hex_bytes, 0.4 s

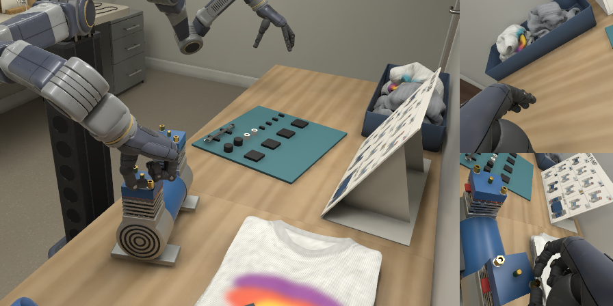R -115 449 674, 0 100 0, 81 0 59, 4, tips 15 33 106, 22 61 108, 7 45 69, -10 41 63, -22 41 56. L 170 451 1582, 0 100 0, -99 0 15, 96, tips 15 12 123, 21 -106 124, 4 -106 125, -13 -107 122, -28 -104 102. Base. Camera 1425, 2 49 87, 100 -5 0

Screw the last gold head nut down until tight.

800800800800800800FE780A8577F57FB7977EF800800800800800800800800800800800800800800800000800800800800800800800800800800800800800800800800800800
